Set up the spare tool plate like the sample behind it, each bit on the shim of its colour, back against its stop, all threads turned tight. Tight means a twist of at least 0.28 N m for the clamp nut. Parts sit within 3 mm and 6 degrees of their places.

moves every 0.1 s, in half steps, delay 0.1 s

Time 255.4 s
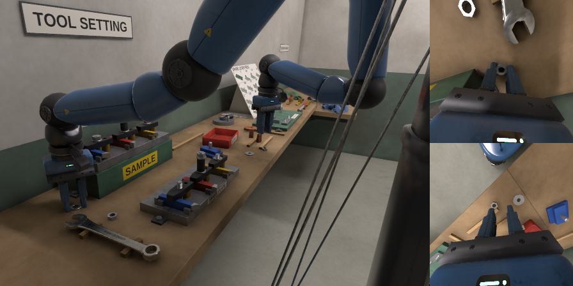C519 R546573495499600499418499443026e597524433 L418592394500600500417500445025e490509367

R513536521
R504526507
hold
hold
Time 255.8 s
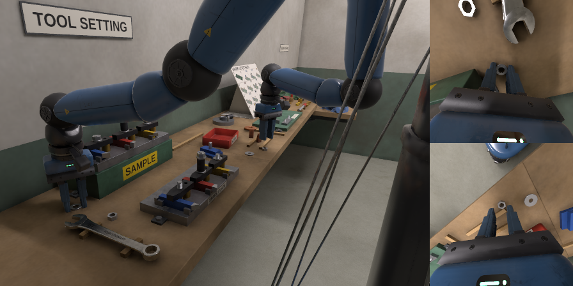C519 R548581499500600499420499440026e595524434 L418592394500600500417500445025e490509367

hold
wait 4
L500502497
hold
hold
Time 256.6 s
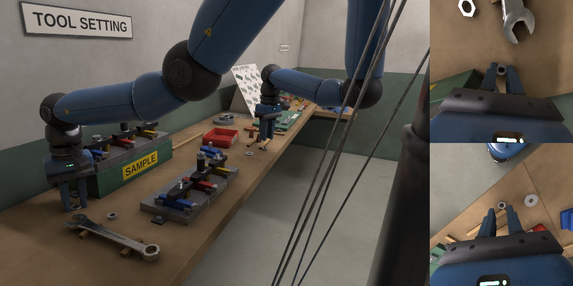C519 R548580499500600500420500440026e595524434 L418592394500600500417500445025e490509367

L500502500
R499500499
R499502499 L500500500
R500512500500498500500 L500488500
R500526500 L503470500
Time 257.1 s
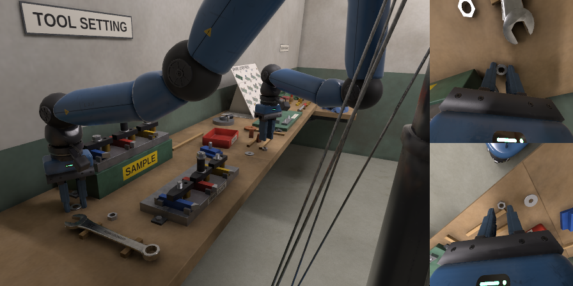C519 R548581499500600500420500440026e595524434 L418591394500600500417500445025e490509367

R501538501500498500500 L514444500
R501544501 L533424499
R503536500500498500500 L565422501
R501522499500498500487 L596434501501500499500
